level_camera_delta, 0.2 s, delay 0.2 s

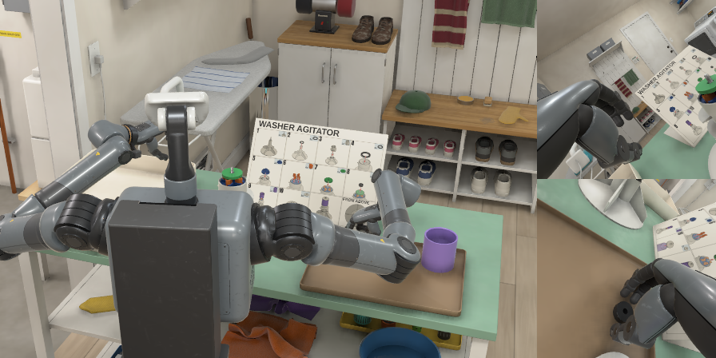R 278 1138 1772, 1 100 0, -86 0 51, 42, tips 17 18 123, 26 76 124, 6 76 124, -13 40 67. L -272 875 1850, 39 81 43, -55 58 -60, 36, tips 17 -20 123, 26 -73 124, 6 -73 124, -15 -73 121. Base. Camera 1161, 0 46 89, 100 -1 0

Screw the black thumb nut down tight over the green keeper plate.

R500500500500500500478t500510500i499491500m500491500r500500500 Lt500500500i500500500m500500500r500501500 B500500500
